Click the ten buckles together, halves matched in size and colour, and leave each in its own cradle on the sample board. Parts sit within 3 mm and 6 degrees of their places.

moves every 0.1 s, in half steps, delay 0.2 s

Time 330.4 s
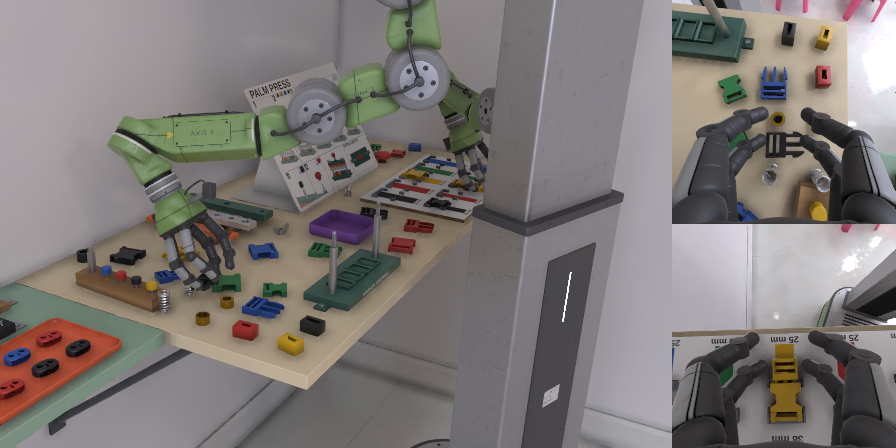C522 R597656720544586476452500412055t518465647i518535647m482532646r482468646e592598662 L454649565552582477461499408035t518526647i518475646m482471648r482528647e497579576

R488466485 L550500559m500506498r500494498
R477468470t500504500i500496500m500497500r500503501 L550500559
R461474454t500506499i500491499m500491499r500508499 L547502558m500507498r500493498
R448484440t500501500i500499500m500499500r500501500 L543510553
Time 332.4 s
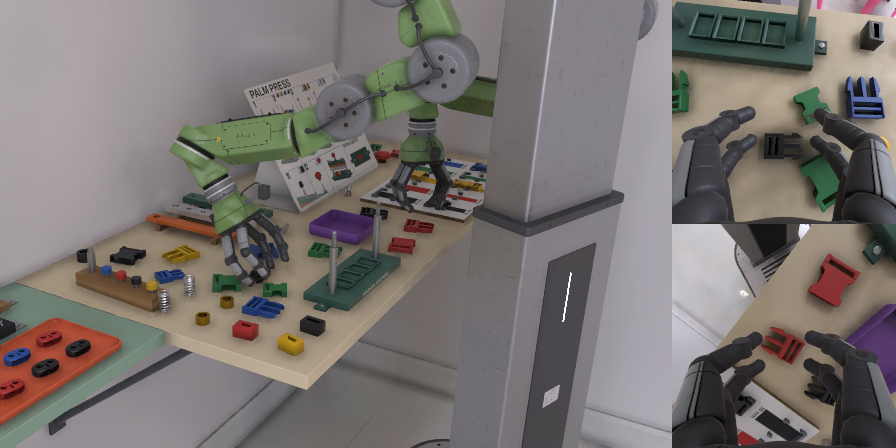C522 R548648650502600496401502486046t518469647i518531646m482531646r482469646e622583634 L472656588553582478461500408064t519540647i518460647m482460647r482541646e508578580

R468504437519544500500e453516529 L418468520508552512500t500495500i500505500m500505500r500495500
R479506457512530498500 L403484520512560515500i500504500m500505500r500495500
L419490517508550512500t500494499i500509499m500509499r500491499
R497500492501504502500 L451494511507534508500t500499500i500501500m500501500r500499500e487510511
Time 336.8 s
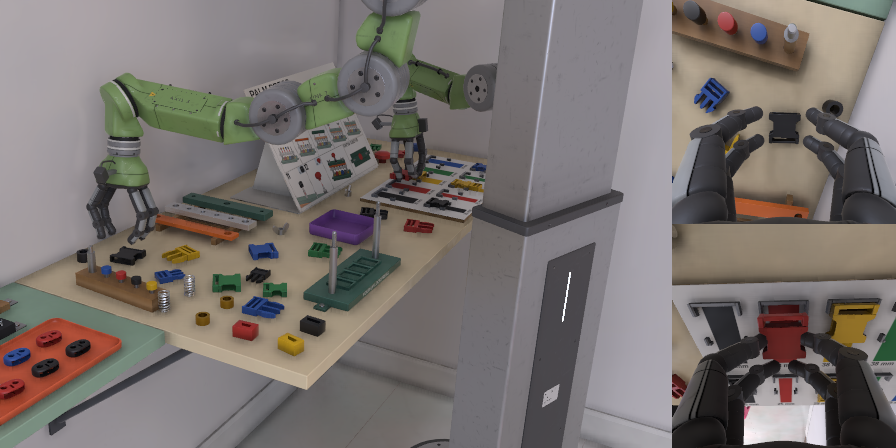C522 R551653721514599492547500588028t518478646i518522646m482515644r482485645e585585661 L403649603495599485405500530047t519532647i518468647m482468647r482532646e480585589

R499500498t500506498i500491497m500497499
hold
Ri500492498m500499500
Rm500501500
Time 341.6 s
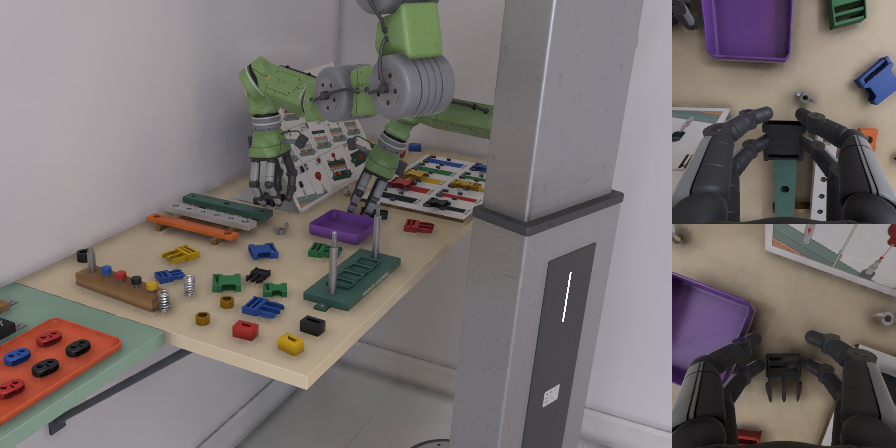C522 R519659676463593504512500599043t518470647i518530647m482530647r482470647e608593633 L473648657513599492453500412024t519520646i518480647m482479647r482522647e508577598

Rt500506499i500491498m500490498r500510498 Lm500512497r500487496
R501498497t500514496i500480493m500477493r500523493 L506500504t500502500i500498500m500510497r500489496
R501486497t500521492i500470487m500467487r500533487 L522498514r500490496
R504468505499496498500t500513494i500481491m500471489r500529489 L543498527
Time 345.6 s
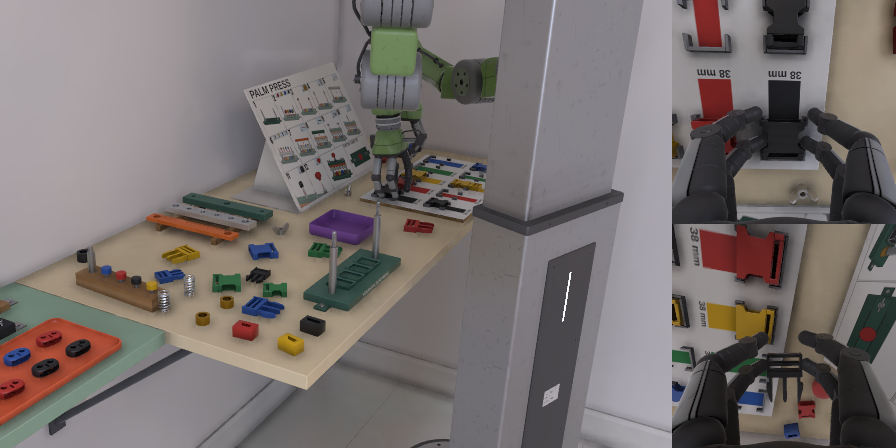C522 R548648750500600500405500530032t518476647i518524647m482527647r482473647e580586680 L541658703514599493452500412056t519537647i518464647m482467646r482534646e527577633

R502496487498492501500t500497500i500503500m500478492r500520492 L499498498
R505496471496482501500i500503500
R507498453492468501500 L499488496
R509500440488458502500m500479493r500521493 L498474494t500498500i500502499m500502500r500499500e499498496
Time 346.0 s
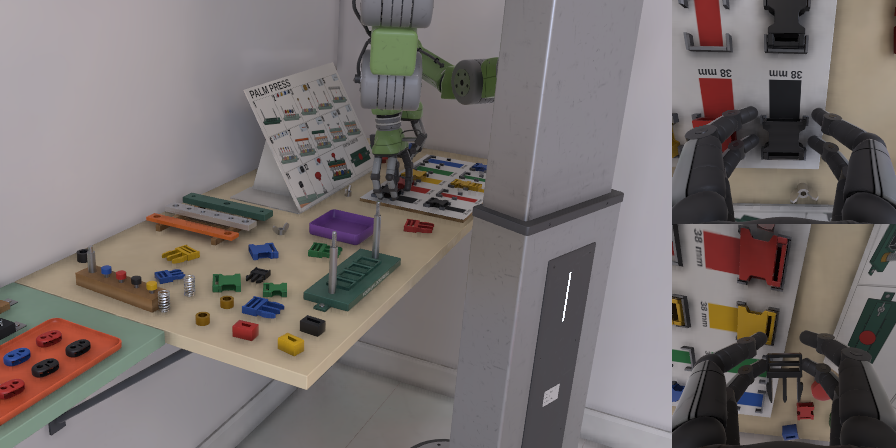C522 R549648748499600499403500525037t518473647i518527647m482527647r482472646e581587678 L540658704514599493452500412059t519538646i518463647m482462646r482538646e527576633

R512498430485450501500m500480493 L487460486500494500500t500497500i500505499m500505500r500495500e492502482
R513498421485444499500 L469452471499488498500t500499500i500501500m500501500r500499500
R511498416484442497500r500521494 L439440447499480496500t500496500i500506500m500506500r500494500
R511500414482440496500 L413432424496472495500t500499500i500499500m500499500r500500501
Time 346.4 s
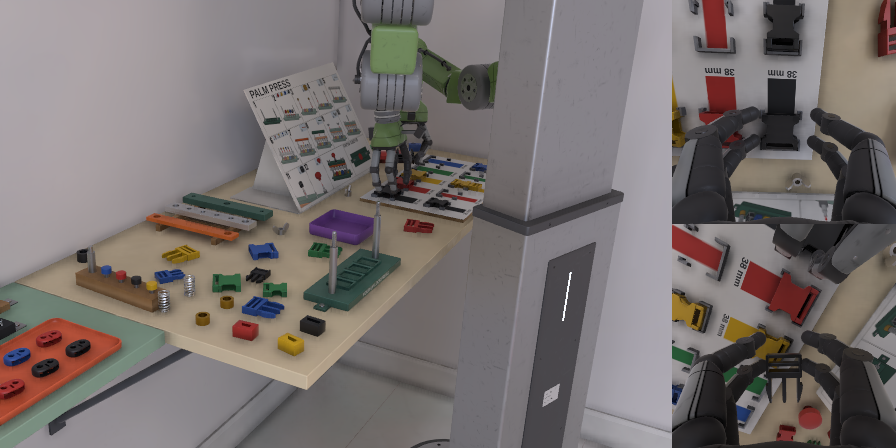C522 R551648734501599490400500490039t518473647i518527647m482527646r482472646e584588670 L537651701515599493456500410054t518536647i518466646m482465647r482536646e526577628

R511500414483440493500e504514467 L398446412496466495500i500499500m500499500r500501500
R511500416484440491500m500481493 L395478409496464493500t500501500m500498500r500502500
R513502415484440491500 L396498411496464493500
R514504417483440489500 L396500413497464492500
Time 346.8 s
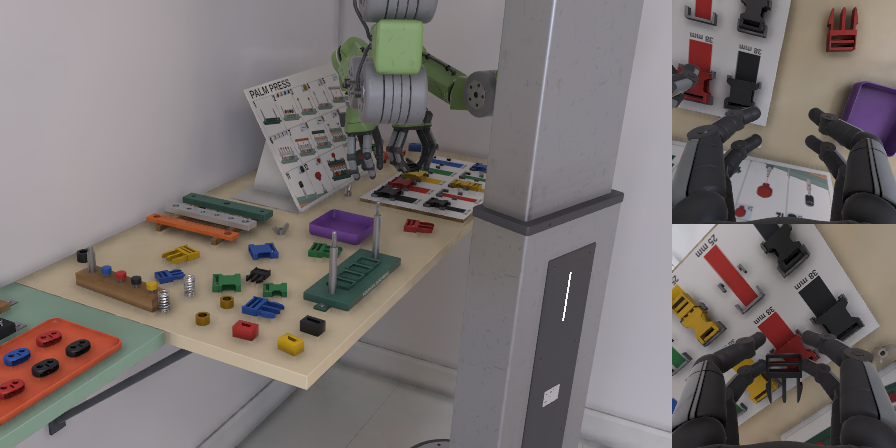C522 R553648716511598481413501450039t518473647i518527647m482527646r482472646e585590662 L518641685520598496477501403053t518535647i518465646m482465647r482535647e518577611

R513510420487444487500m500481494 L396500413498464494500
R511512427490450489500 L395502409498464494500
R507512440492460490500r500522494 L397502410498466494500
R506514456493470492500 L397502410498464494500
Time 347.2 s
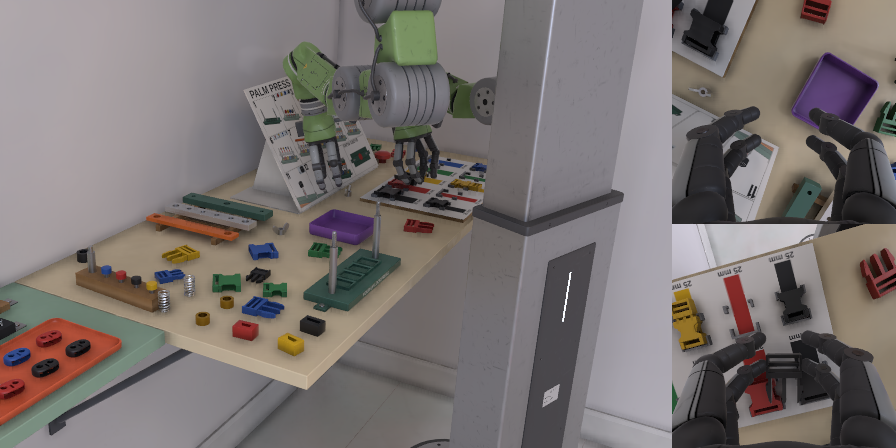C522 R556650700527594481440501420039t518473647i518527647m482527646r482472646e588591652 L496641667525597502503501400054t518535647i518465646m482465647r482536647e514577596

R504510475496482495500m500482495 L396500413498464494500
L396500413500464494500
R501500497r500521494 L398502412501466496500
L398502412501466496500
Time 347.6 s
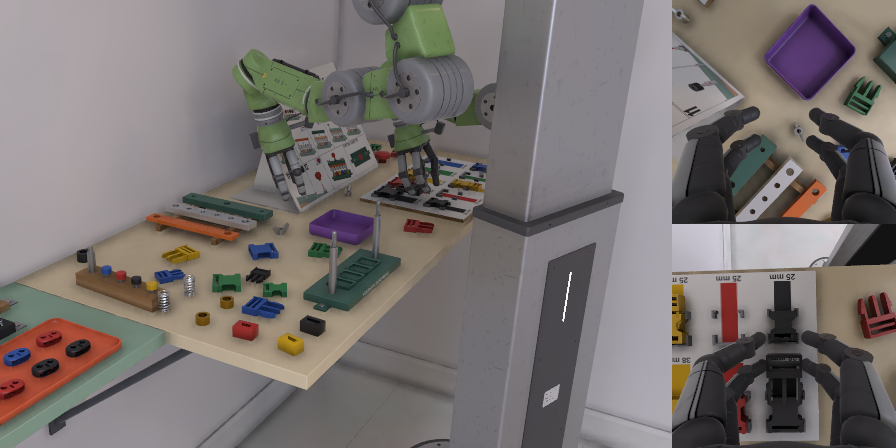C522 R557652694533593483453500412039t518473647i518527647m482527646r482473646e589592649 L475641650529595509528501404054t519535647i518465646m482465647r482536647e510577589

L397500410501464496500
Rr500521495 L397500410501464496500
L397516410501464497500
L398534412503464497500
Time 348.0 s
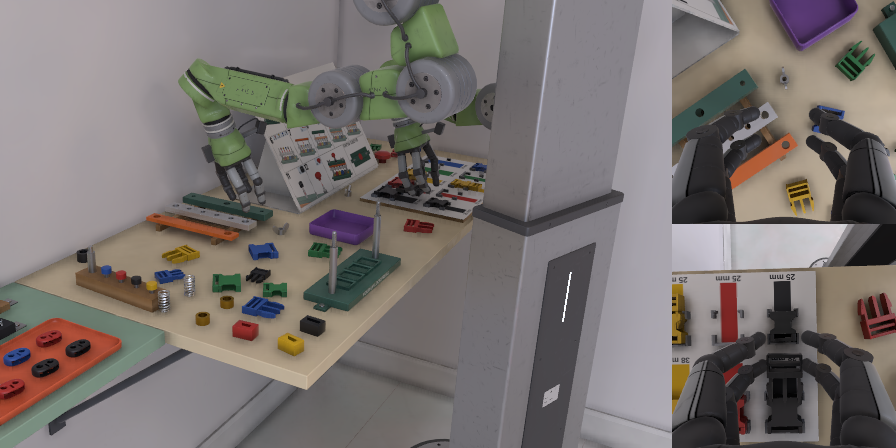C522 R557652694533593483453500412039t518473647i518527647m482527646r482473647e589592649 L453641632530594518552500414054t518535647i518465646m482465647r482536647e503576585

L418538429501470497500
Rr500520494 L442528448500480500500
L469516472501490502500
L490506489501496502500
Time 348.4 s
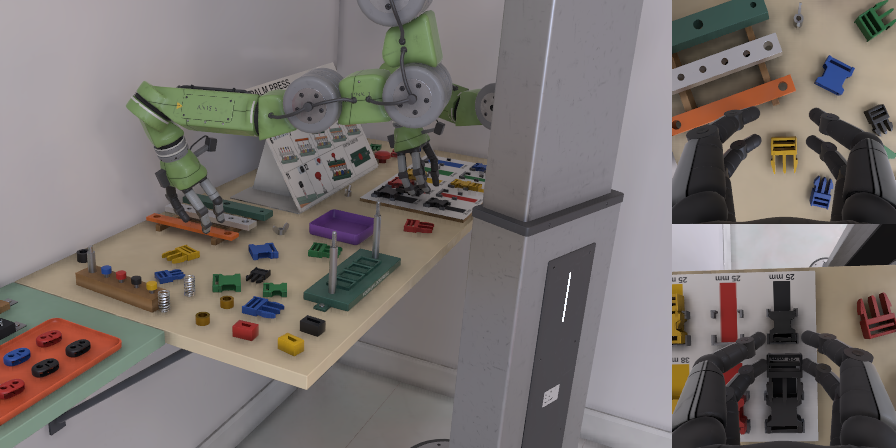C522 R557652694533593483453500412039t518473647i518527647m482527646r482473647e589592649 L436648618528592526568499427054t518535647i518465646m482465647r482536647e492578582

Rr500520493
Rm500482495
hold
Rr500519493
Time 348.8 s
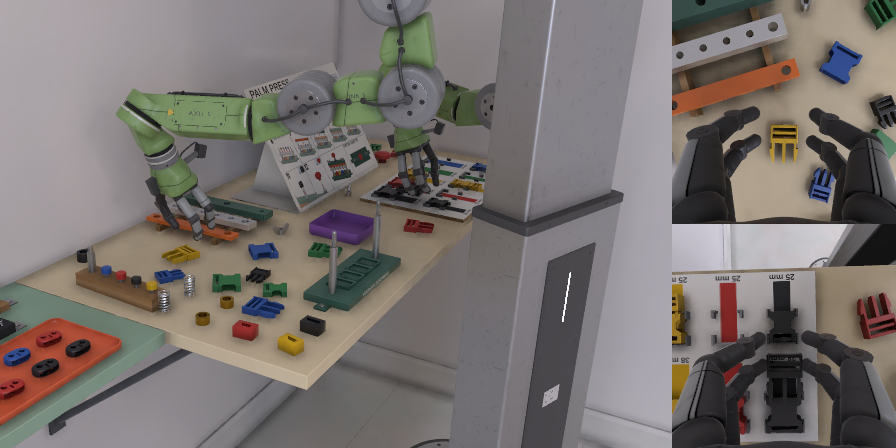C522 R557652694533593483453500412039t518473647i518527647m482528646r482473647e589592649 L434648616527592527570500428054t518535647i518465646m482465647r482536647e492578582

L503498501
Rm500481495e496456506 Le504544501
Re496456506
Rr500518494e496456506
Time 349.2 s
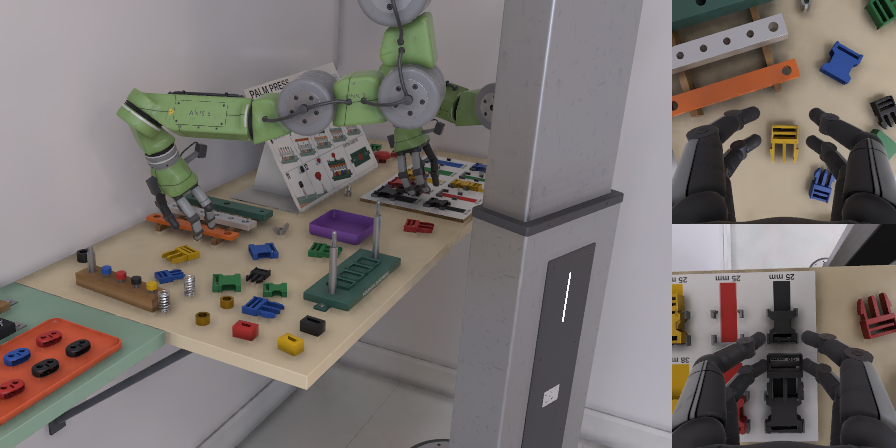C522 R557652694533593483453500412039t518473647i518527647m482528647r482473646e589592649 L434648617527593526570500428054t518535647i518465646m482465647r482536647e492581582

hold
hold
R503514501 L504522499
R505528502e499508503 L504544499
R504528501r500517495e499506503 L503550497
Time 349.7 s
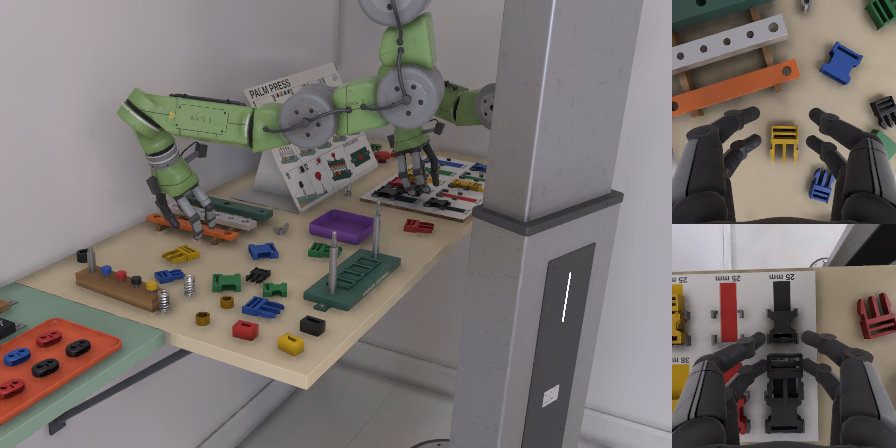C522 R557652694533593483453500412039t518473647i518527647m482528647r482473646e589592649 L434649616527593526570500428054t519535647i518465646m482465647r482536647e492585582

R503520501500498500500e499502503 L501538497t500497500i500503500m500503500r500497500
R497510503 L502524499499498503500t500492500i500508500m500508500r500491500
R491504505 L502512499t500497500i500504500m500504500r500495500
R484504508 Lt500487497i500519495m500519495r500481495
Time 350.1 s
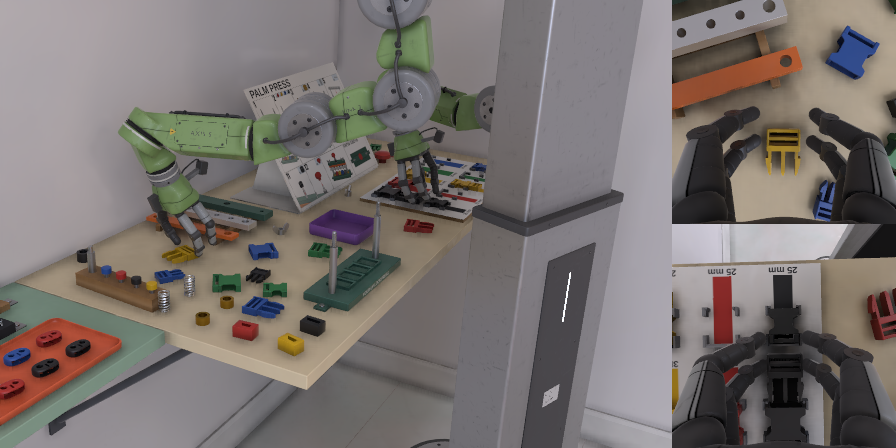C522 R557657695533593482453500412039t518473647i518527647m482528647r482473646e589593650 L435658616527592526570500428051t518534647i518466646m482466647r482534647e492589582

R479504512r500517495 L503502501500500500500t500496500i500503500m500503500r500497500
R473504513m500481495 L501500502t500496501i500503501m500499501r500501501
R475502513t500497500i500503500m500484495r500514496 Lt500494499i500509499m500515497r500485497
R482502508t500492500i500508500m500490497r500508497 L502488499t500482493i500526489m500531488r500469488
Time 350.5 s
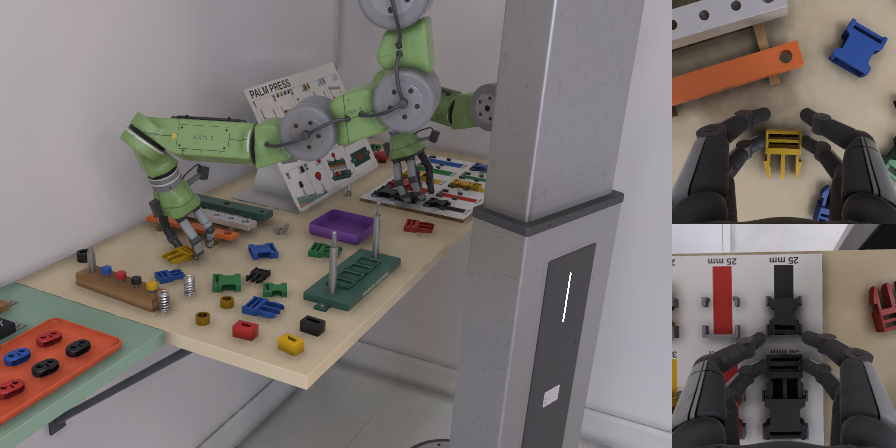C522 R553657697533593482453500412039t518473647i518527647m482527646r482473646e585592653 L435659616527593526570500429031t518524646i518477645m482471646r482528646e492589582

R491500505t500487500i500513500m500498498r500500498 L502472499t500481491i500529486m500534485r500465485
Rt500489500i500512500m500501499r500497499 L502456499t500508503i500489504m500504500r500496500
R502498499t500493500m500504500r500495500 L506448500500502500500
Rm500506501r500494501 L522436509500508500500t500513505r500495500
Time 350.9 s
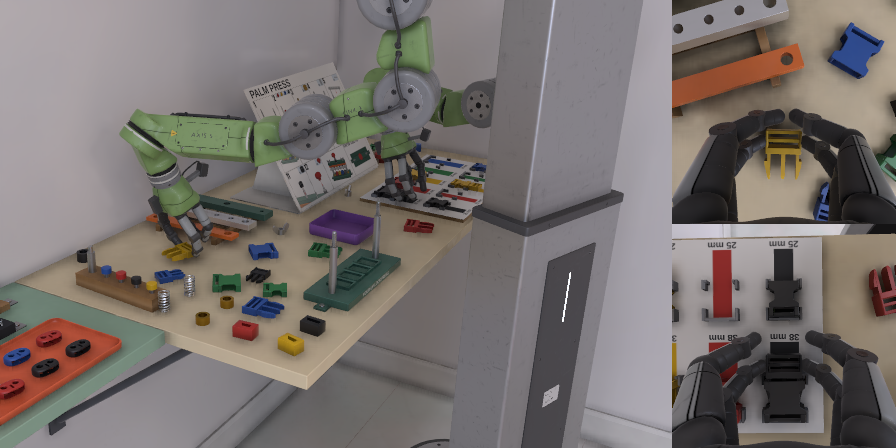C522 R550657699534593482453500412058t518463647i518536647m482528645r482471645e583592655 L434656616526593526570500429000t518510640i518498637m482473646r482527646e493587582

R502496499m500509501r500491501 L541426522500518500500i500491502m500506500
R502486499m500510501r500491501 L571446539499532498500m500507499r500493499
R505472502501504502500t500503500i500497500m500497501r500503501e501478502 L595472556499544498500m500508499r500492499
R514460510501516504500t500509500i500491500m500495500r500505500 L608492562501550497500m500509499
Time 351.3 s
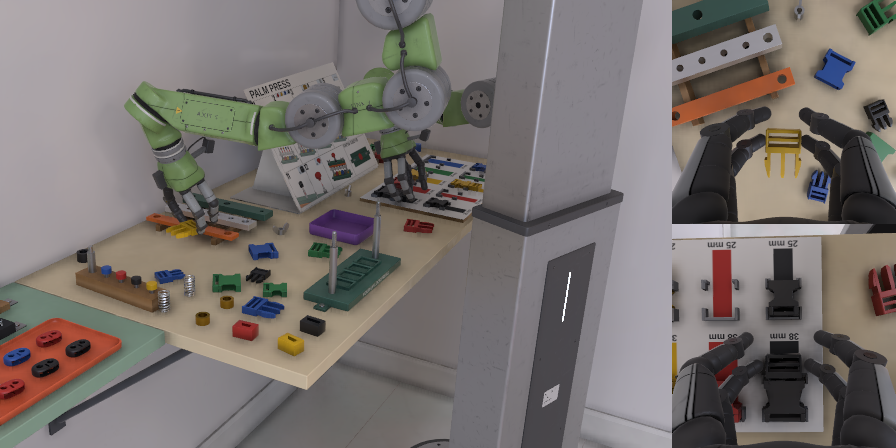C522 R550657699533593483453500412067t518458647i518542647m482535646r482463646e583591655 L440643619528593524564501423032t518524647i518477647m482472648r482528647e498582583

R523456524502534506500t500512500i500488500m500495500r500505500 L611498564501552497500m500510498r500491498
R541470539504560507500t500505500i500494500m500495500r500505500 L612502563501552497500r500490498e539510510
R555486555510582509500t500505500i500495500r500505500 L612498561499552498500m500511497e533518510
R561498561511592509500t500503499i500496499m500496499r500503499 L613500559499554498500r500489497
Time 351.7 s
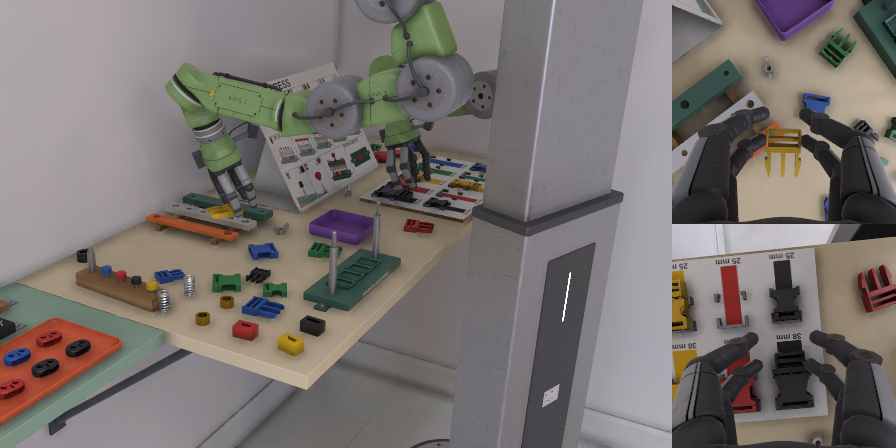C522 R553649702527594479439500421049t518468647i518533647m482532647r482466647e585586656 L462641632534593512533500406032t518524647i518476647m482472648r482528648e508581585

R561500561513592506500t500510497i500487497m500488497r500511497 L614500556501556497500m500512497r500488497
R559498562516594503500t500502500i500497500m500497500r500503500 L617500551501558497500
R559498560517594500500t500498501i500502501m500502501r500499501 L617500546501560497500m500513496r500487496
R560498558518592498500 L621502543501560497500r500486496
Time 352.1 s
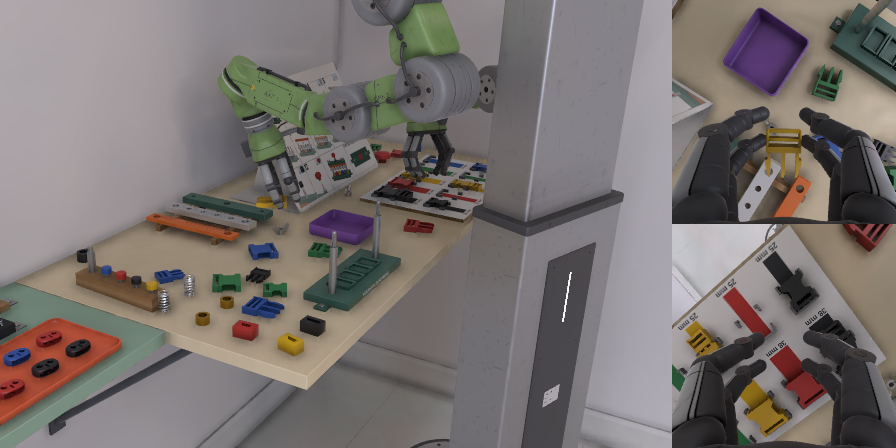C522 R565648715506597475403500475034t518475645i518525645m482524645r482474645e591585659 L485641643536593498495500400032t518524647i518476647m482473648r482528648e514582587

R558498558518592496500 L622500541501562497500m500514496
R556498559517592494500i500501500m500502500 L622500541499562498500r500485496
R556498559514592491500 L620500541499562498500i500501500m500509498r500491498
R556498559513594489500 L622502541501562497500t500496499i500507498m500510497r500490497
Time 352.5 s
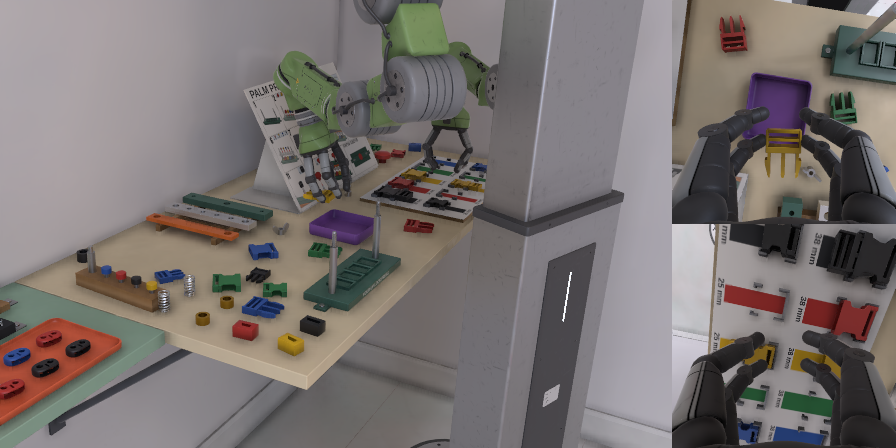C522 R577648728494599487409500542042t518471647i518529647m482528647r482471646e595585660 L510641652532593482453499412032t518524647i518476647m482473647r482528647e518581592

R554498558513590487500 L621504539501562497500t500490497i500514496m500517495r500483495
R541498545509572489500e504484524 L623520538501562497500t500485495i500521492m500525491r500475491
R527498529506548492500 L617534538501560497500t500489496i500515494m500524492r500476492
R513498513502524495500 L593534530501548497500t500508503i500489504m500505500r500495500
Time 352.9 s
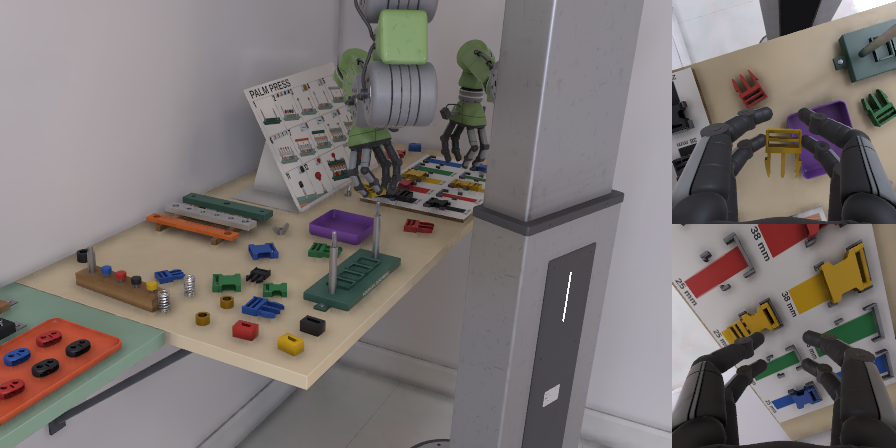C522 R588648741497600498454500589042t518471647i518529647m482529647r482471646e597583665 L534642660521593469419499441017t518518645i518485644m482473647r482527647e524581604

L565524518501534497500m500506500r500494500
L534512505501516497500m500507499r500493499
L511504501m500509498r500491498
Lm500510498r500490498
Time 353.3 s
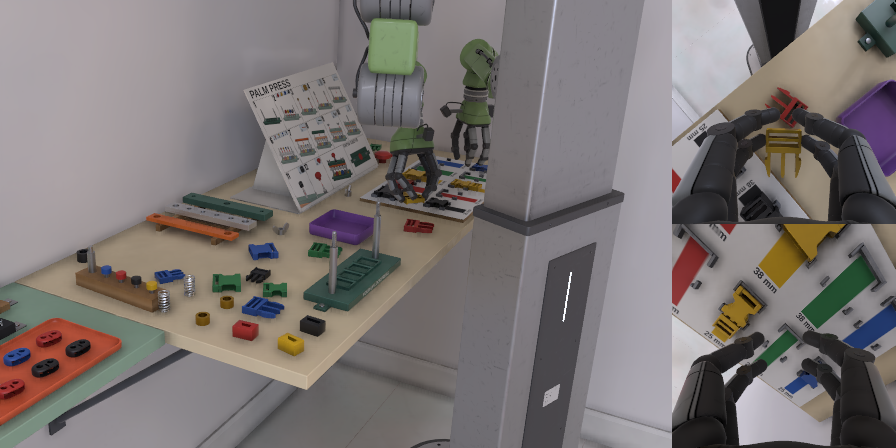C522 R591648744500600499469500595042t518471647i518529647m482529647r482471646e597582667 L551648666511592463405499469024t518521646i518481646m482472648r482528648e531583612

L499500498502500499500m500511498r500489498
Lm500512497r500488497
Lm500513497r500487497
Lm500514497
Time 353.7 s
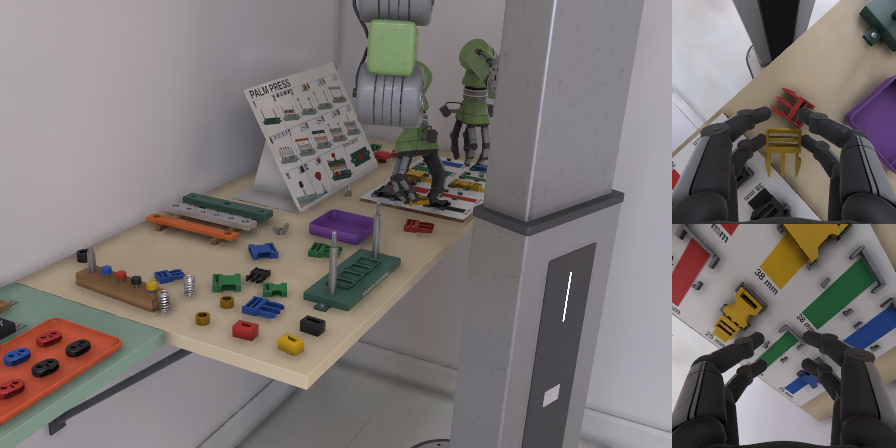C522 R591648743500600500468500595042t518471647i518529647m482529647r482471646e597582667 L552648666512593464405500469029t519523647i518478647m482472648r482528648e531583612

L499498496m500515496r500486496
R501496496 Lr500485496
Lm500516496r500484496
Lm500517495r500483495
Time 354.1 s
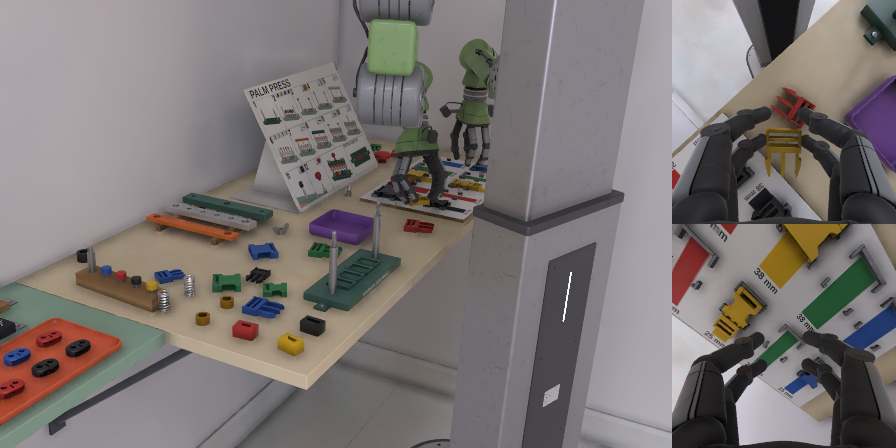C522 R591648743500600500468500595042t518471647i518529647m482529647r482471646e597582666 L552648666512593464405500469029t519523647i518478647m482473648r482528648e531583612

Lm500518495r500482495
Lm500519494r500481494
B500499502
R499498496 Lm500520494r500480494 B499494506
Lm500521493r500479493 B498487513
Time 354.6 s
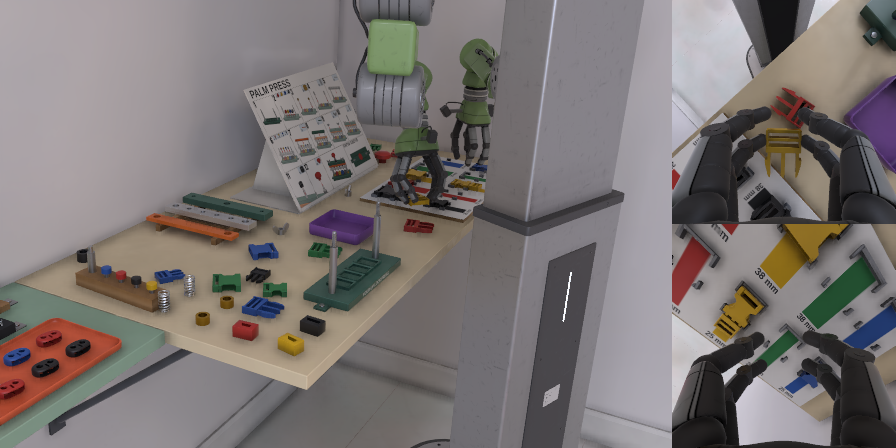C522 R591648743500600500468500595042t518471647i518529647m482529647r482471646e597582667 L552648666512593464405500469029t519523647i518478647m482473648r482527647e531583612

Lr500478493 B497479521
Lm500522493 B497472527
L504500501m500523492r500477492 B497465534
Lm500524492r500476492 B497459540
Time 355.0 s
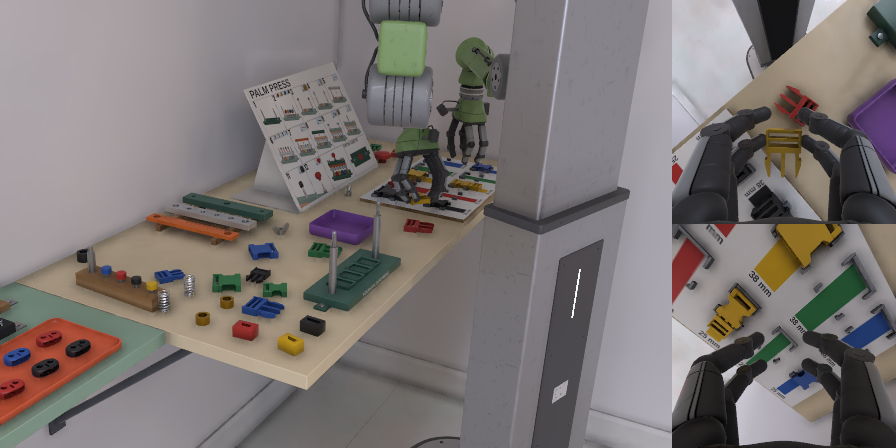C522 R589648748500600500463500593042t518471647i518529647m482529647r482471646e599582672 L554648668514593465407500464029t519523647i518478647m482473647r482527647e536583614

Lr500475492 B496454545
Lm500525491r500474491 B496450550
Lm500526491 B496446554
Lr500473491 B496442558
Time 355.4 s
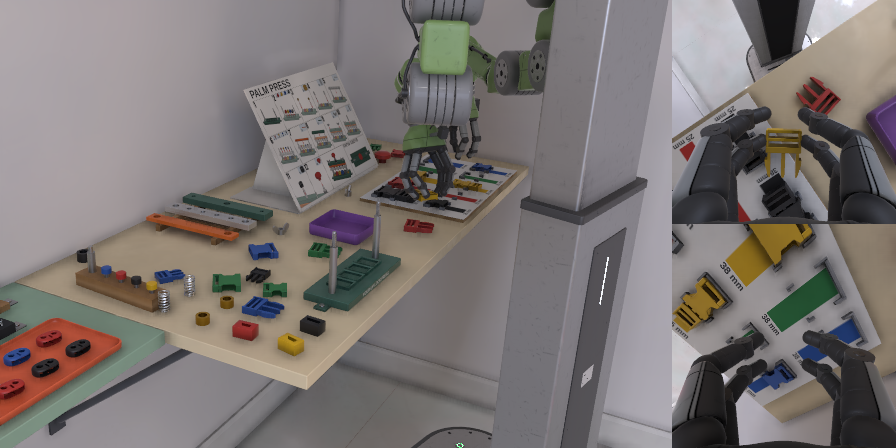C522 R584648760500600500451500587042t518471647i518529647m482529647r482471646e604582686 L559648676518593467412500452029t519523647i518478647m482473647r482527647e549583620

Lm500527490r500472490 B496439560
Lm500528490 B496437562
Lm500528489r500471489 B496436563
Lm500529489r500470489 B496437563
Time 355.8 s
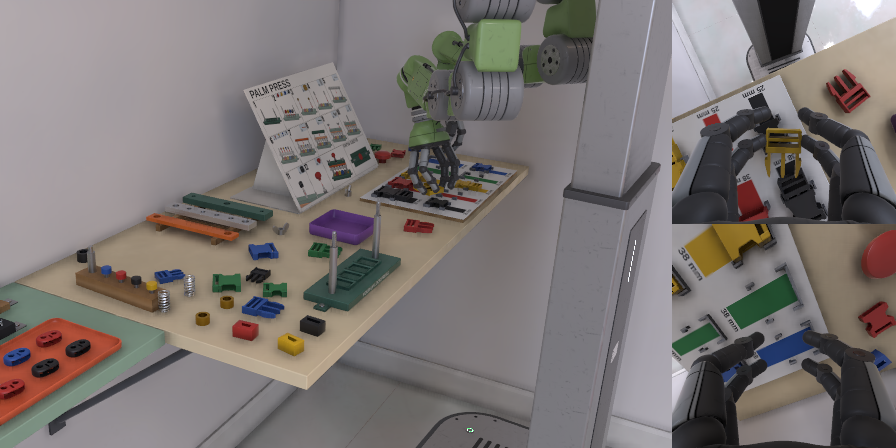C522 R574648774500600500437500578042t518471647i518529647m482529647r482471646e607582705 L565648688523593471422500438029t518523647i518478647m482473647r482527647e564583631

Lm500530489 B496438562
Lm500530488r500469488 B496440559
Lm500531488r500468488 B496442557
Lm500531487r500468487 B496445555
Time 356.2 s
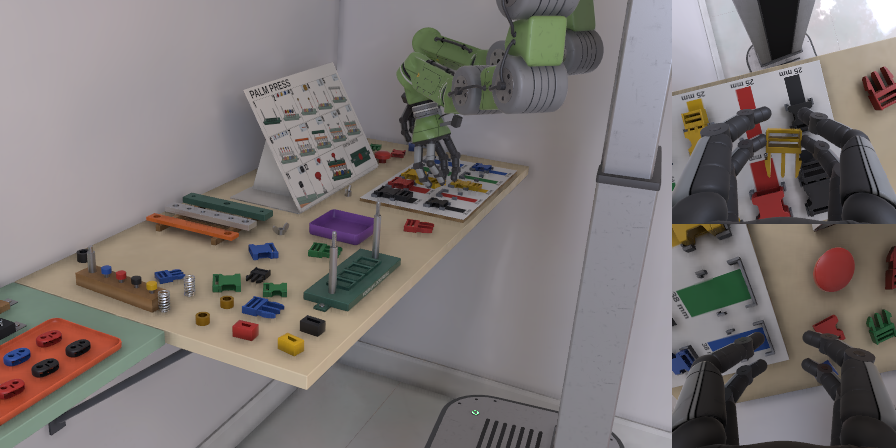C522 R562648788500600499424500565042t518471647i518529647m482529647r482471646e606582725 L568648701528593475434500425029t519523647i518478647m482473647r482527647e577583644

Lm500532487r500467487 B496450550
Lm500533487r500466486 B496454545
Lm500533486 B497459540
Lm500534486r500465485 B497466534
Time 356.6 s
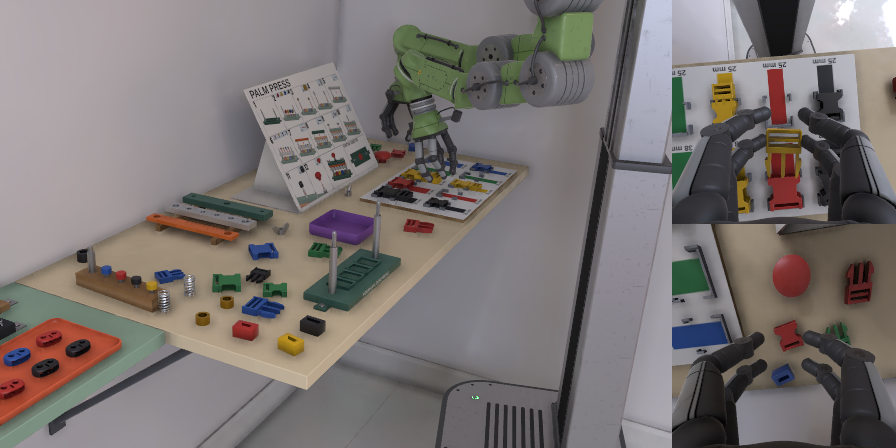C522 R550648797500600499415500553042t518471647i518529647m482529647r482471646e603582741 L569648712532593480446500416029t519523647i518478647m482473647r482527647e586583657

Lr500464485 B497473527
Lm500535485 B498479521
Lr500463484 B499486514
Lm500536485
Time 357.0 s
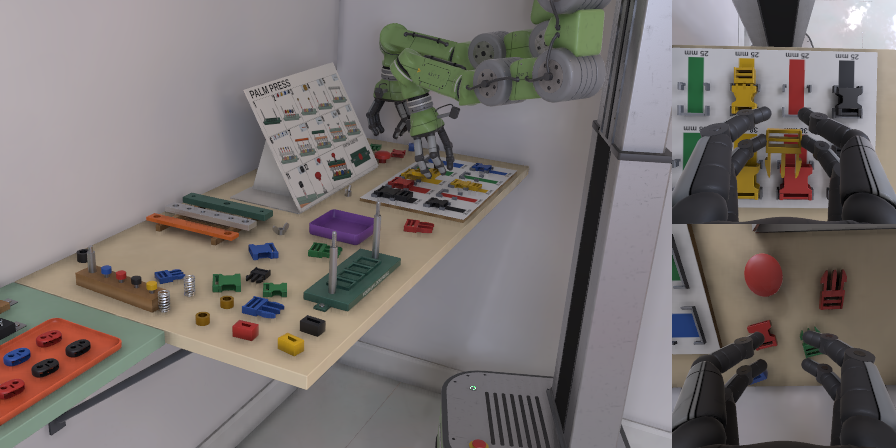C522 R542648801500600500411500546042t518471647i518529647m482529647r482471646e600582750 L568648718533593482453500412029t519523647i518478647m482473647r482527647e591583665

Lm500537484r500462483
Lr500461483
Lm500538483r500461482
Lr500460482
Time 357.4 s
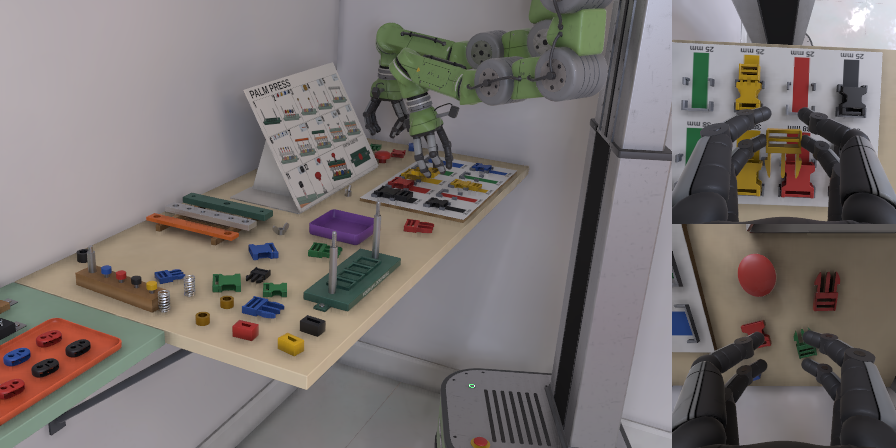C522 R541648801500600500411500545042t518471647i518529647m482529647r482471646e600582751 L568648719533593483454500411029t519523647i518478647m482473647r482527647e591583666

Lm500539483
Lm500539482
hold
hold
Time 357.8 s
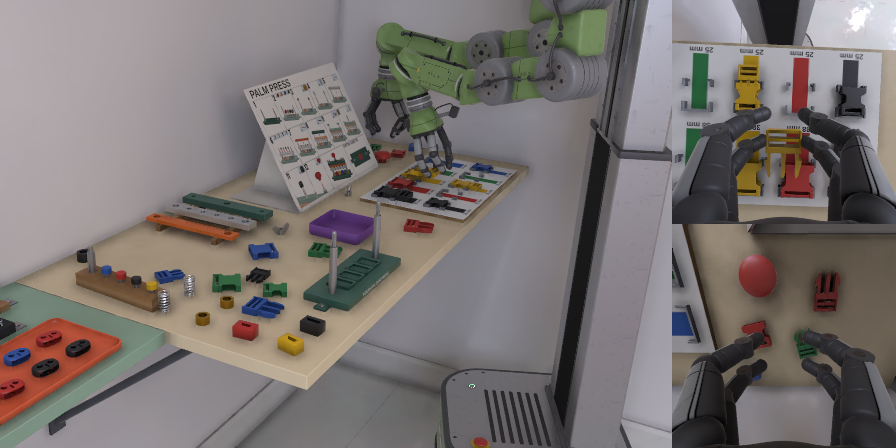C522 R542648802500600499411500545042t518471647i518529647m482529647r482471646e600582751 L568648719533593483454500411029t518523647i518478647m482473647r482527647e591583666

R484498491489500506500 L509498508t500502500i500497500m500538483r500462483
R463498485475502513500 L519498519t500505500i500495500m500535484r500465484
R433498478455502524500 L530502538500502500500
R416498472441502531500 L538510548m500534484
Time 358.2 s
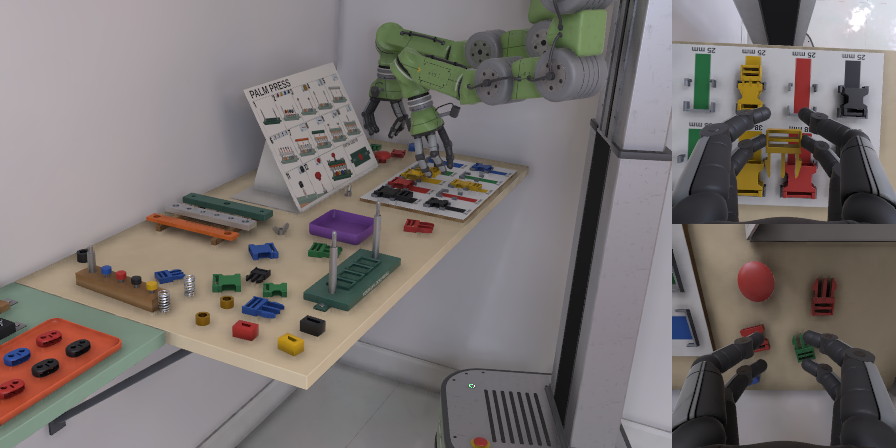C522 R538648800496600491411500546042t518471647i518529647m482529647r482471646e598581754 L570648721533593483454500411033t518525647i518476647m482473647r482527647e591583667

R424496475446502529500 L534514543500502500500r500466484
R447496482463502521500e469496545 L524518528
R474494486481500513500 L515510512m500533485r500467485
L506502500
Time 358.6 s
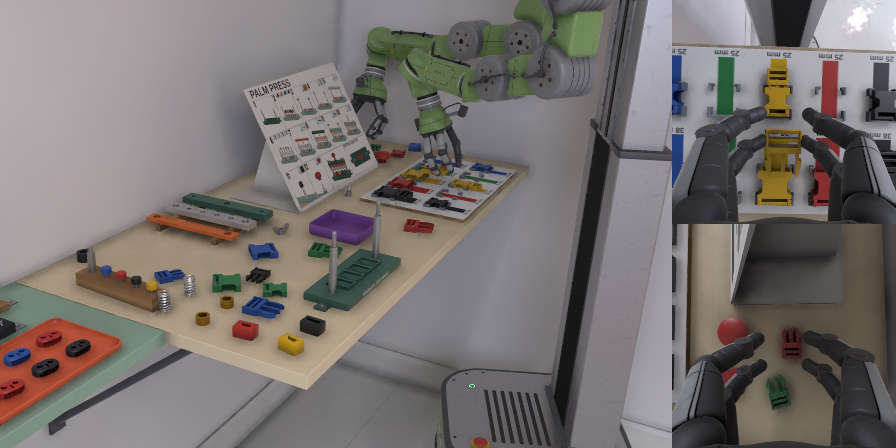C522 R522648795479588458411501546042t518471647i518529647m482529647r482471646e589577766 L576651730533592481453499412038t518527647i518473647m482473647r482527647e592584673

hold
hold
hold
R501500502 Lm500532486
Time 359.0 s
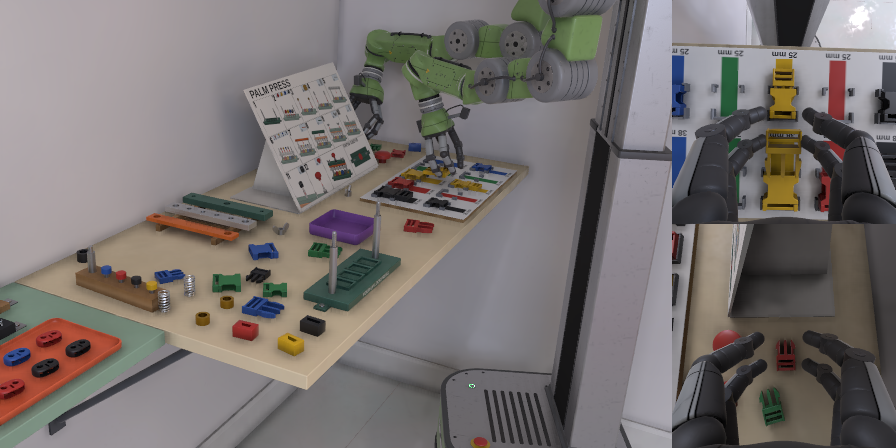C522 R521647793477587456411500546042t518471647i518529647m482529647r482471646e589578767 L577652730533593482453500412038t519528647i518473647m482473646r482527647e592584673

Lr500468486
hold
hold
R502522499504500499500e496522501 L503514497e499498503
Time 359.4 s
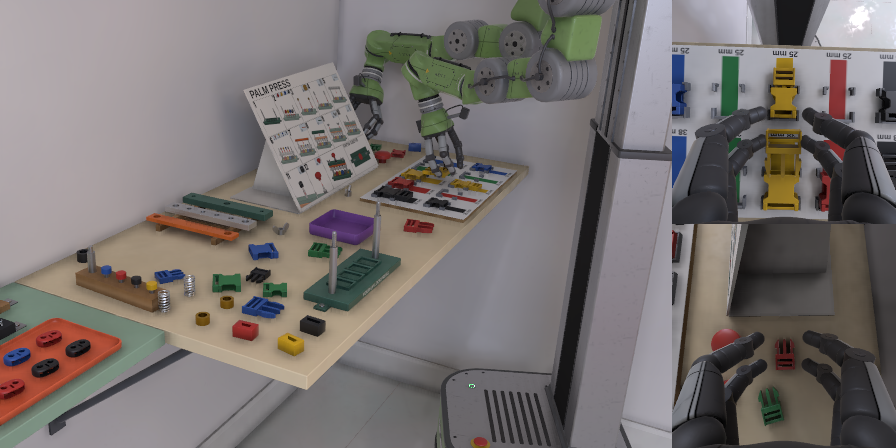C522 R521648794477587456411500546042t518471647i518529647m482529647r482471646e588578767 L577652730533593482453500412038t519528647i518473647m482473646r482527646e592584673

R503548501507498496500 L502528499
R503552501507498496500 L502528499m500531486
R501538502t500503500i500497500m500497500r500503500 L500518500r500469486
R502526499t500509500i500492500m500492500r500508500 L496510501m500531487
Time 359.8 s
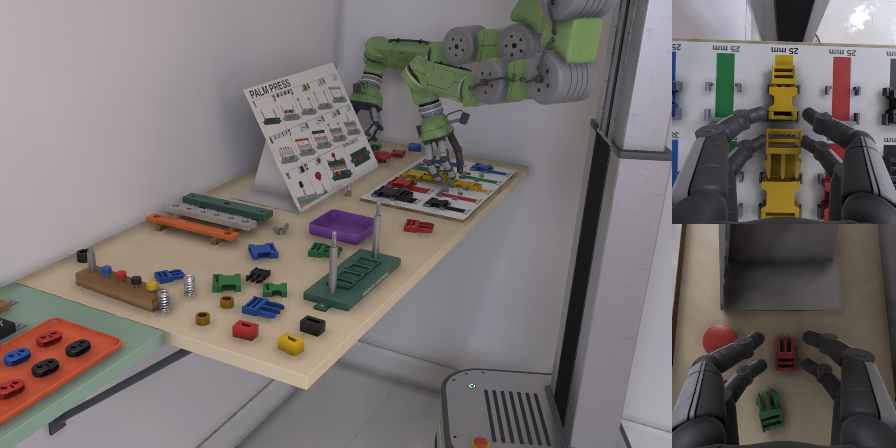C522 R521655795479589458411501545042t518471647i518529647m482529647r482471646e587582767 L577656730534592482453500412038t518528647i518473647m482473646r482527646e592585674

R503514497503500501500t500503499i500495499m500495499r500504499 L491504503
Rt500513496i500481494m500481494r500519494 L484502508r500469487
Rt500504500i500497500m500497500r500503500 L478500510
Ri500498501m500503501r500497501 L474502511m500531488r500469488
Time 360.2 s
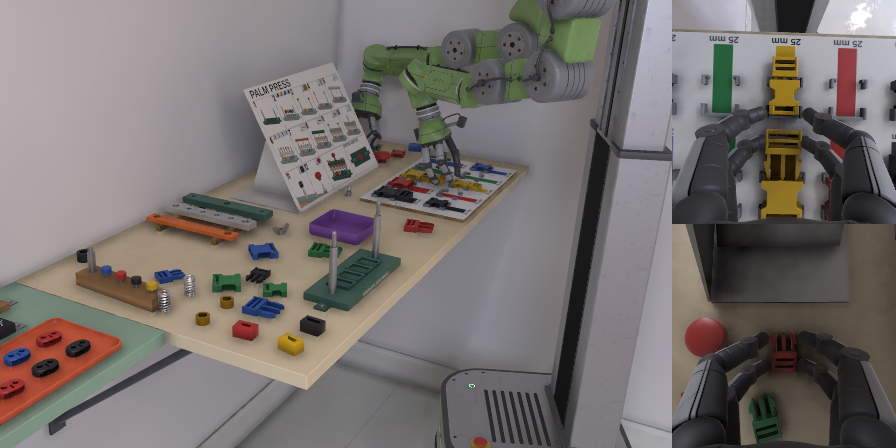C522 R521659795479589460411500545026t518478645i518520645m482522645r482478645e587583767 L575657731533593482453500412039t519528647i518473647m482473646r482527646e590585676

R499498498500502500500t500500501i500498500m500494499r500506499 L474500511t500503500i500497500m500528489r500472489
R501496496500514500500t500513494i500480491m500477491r500523491e500498500 L483498506t500508500i500491500m500522492r500478492e489504510
R501494491500528500500t500522489i500468483m500464483r500535483 L492498503t500513500i500486500m500515494r500485494
R502494489500536500500t500516492i500477488m500468485r500531485 Lt500516500i500483500m500507497r500493497
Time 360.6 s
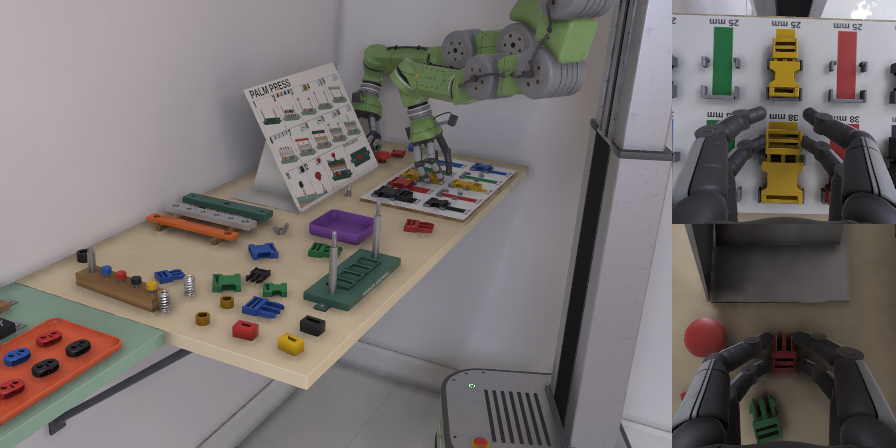C522 R521659795478589460413500549010t518485645i518512643m482521646r482479646e588583766 L570657734534592482453500412045t519531647i518470647m482473646r482527646e587584679

R502498489500534500500t500507497i500490495m500472487r500528488 L501496497t500517500i500482500m500498500r500502500
R502498493500520500500t500500499i500499500m500480492r500520492 Lm500494501r500506501
R501500496t500487503i500517505m500497498r500503498 Lm500490501r500511501
R499500498500502500500t500478504i500529507m500509501r500491501 Lm500486501r500516501
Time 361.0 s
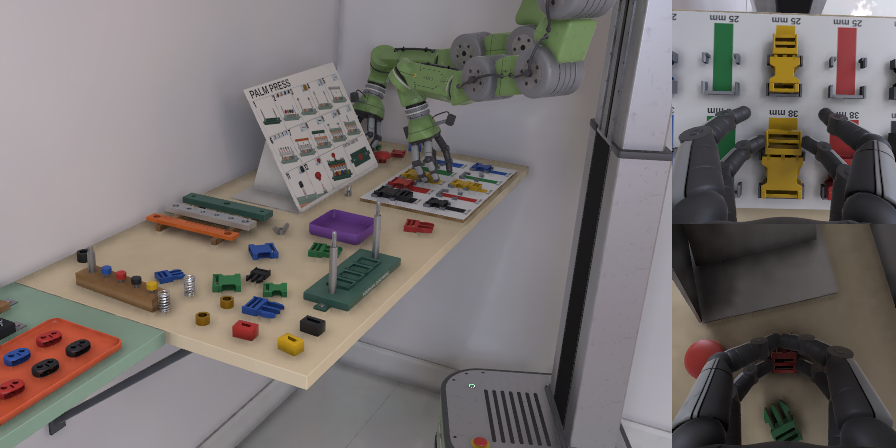C522 R521659793470589466425500566000t518491642i518502639m482520646r482479645e593585761 L569657734533593482453500412084t519550647i518450647m482470646r482530645e587585679

Rt500480504i500527506m500511501r500489501 Lm500483501r500517501
R502498499m500511501r500489501 Lm500486501r500514501
Rm500506501r500495501 Lm500491500r500508500
Rr500499500
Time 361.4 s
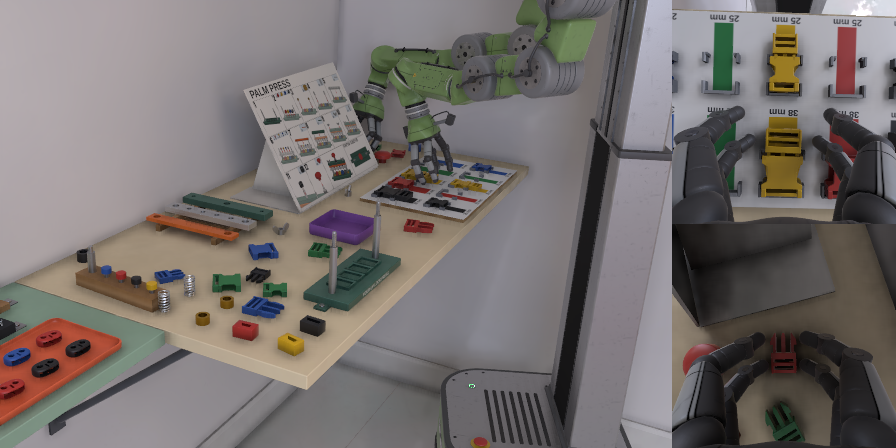C522 R520659794470589466426500567044t518469646i518529646m482529646r482470646e593585761 L569657734533593482453500412088t519552647i518448647m482452647r482548647e587585679

Rt500501500i500500501 Lt500494500i500502500m500502500r500498500
Rt500501500m500501500r500501500 Lt500492500i500508500m500504500r500496500
Ri500499500 Li500510500r500496500
Lt500498500i500504500m500504500r500496500
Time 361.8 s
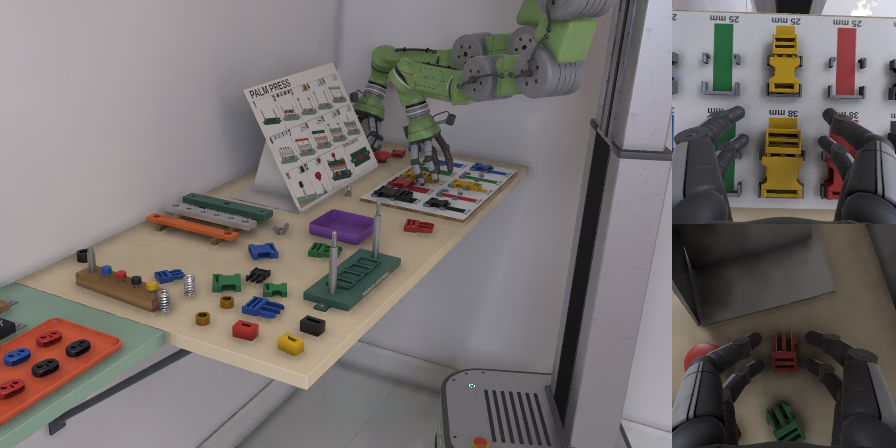C522 R521659793470589466426500567046t518469646i518531647m482532647r482468646e593585761 L569657734533593482453500412081t519547647i518450647m482451647r482549647e587585679

Rm500501500 Li500504500m500504500r500496500
Lm500504500r500495500
Lt500499500m500504500
Lt500501500m500501500r500499500
